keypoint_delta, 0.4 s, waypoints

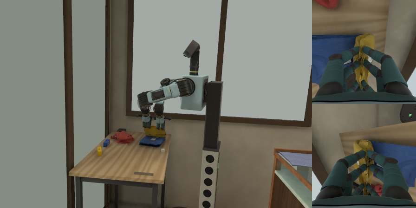R 66 512 1955, 13 83 54, -18 56 -81, 0, tips 18 -4 131, 19 13 131, -19 20 129, -19 1 130. L -49 512 1985, 13 83 54, 21 -55 81, 2, tips 19 4 130, 19 -14 131, -19 -15 129, -19 3 131. Base. Camera 1450, 1 16 99, 100 -4 0

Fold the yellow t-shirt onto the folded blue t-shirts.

R495522473496507490498501496t500526482i500460473m500468483r500531473 L493521472499508490500502497t500477485i500537476m500534480r500466472 B500500500
